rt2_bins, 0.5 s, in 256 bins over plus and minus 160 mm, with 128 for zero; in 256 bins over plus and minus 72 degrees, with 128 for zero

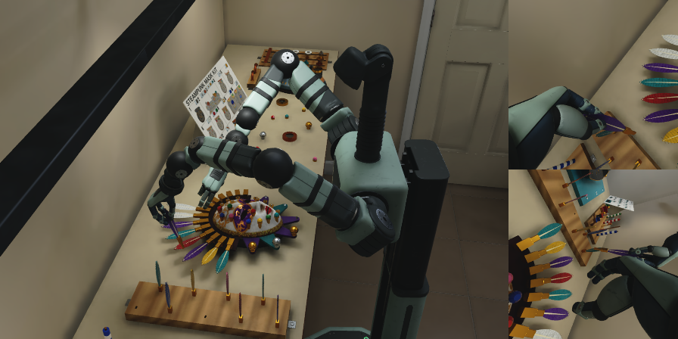R 503 -90 188, 41 -10 -91, 31 95 4, 43, tips 12 11 105, 20 67 105, 5 67 105, -9 34 55. L 593 60 248, -21 5 -98, -96 18 22, 0, tips 13 -33 104, 18 -43 105, 3 -43 105, -11 -38 103. Base. Camera 315 1204 1249, 3 -81 -59, -100 -2 -1

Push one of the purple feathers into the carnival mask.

0 94 210 148 111 86 133 115 128 128 128 128 128 128 128 128 128 128 128 128 77 107 143 132 146 126 255 128 128 128 128 128 128 128 128 128 128 128 128 128 128 128
